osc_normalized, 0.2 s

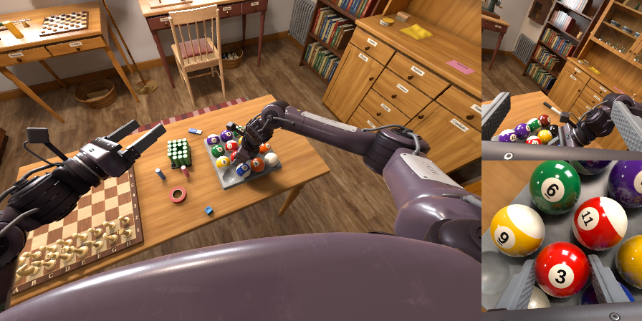R 527 -65 41, 20 32 -93, 86 -52 0, 56. L 438 158 355, 74 -67 -7, -60 -70 39, 110. Camera 123 -10 670, 52 -9 -85, -16 -99 0

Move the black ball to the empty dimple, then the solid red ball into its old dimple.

[0.002, 0.008, -0.017, -0.002, -0.005, 0.001, -0.31, 0.000, 0.000, 0.000, 0.000, 0.000, 0.000, -1.00]
